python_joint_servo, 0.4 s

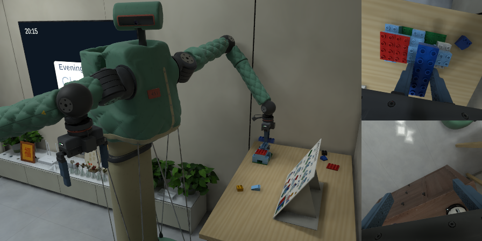R joints -56 76 74 129 95 -108 27, 439 -594 538, 0 0 -100, 0 100 0, 110. L joints 52 103 -98 114 77 -45 26, 346 726 135, 0 0 -100, -19 98 0, 30. Torso joints 849. Base. Camera 1146 -989 970, -62 70 -35, 76 65 -4
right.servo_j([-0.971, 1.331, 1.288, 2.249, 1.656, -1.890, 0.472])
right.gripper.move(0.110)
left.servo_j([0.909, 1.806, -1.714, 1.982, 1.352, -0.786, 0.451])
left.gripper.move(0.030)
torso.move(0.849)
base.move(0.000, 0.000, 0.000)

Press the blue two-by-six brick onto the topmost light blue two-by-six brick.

right.servo_j([-0.971, 1.332, 1.287, 2.248, 1.656, -1.889, 0.472])
left.servo_j([0.886, 1.794, -1.742, 1.980, 1.323, -0.744, 0.514])
left.gripper.move(0.021)
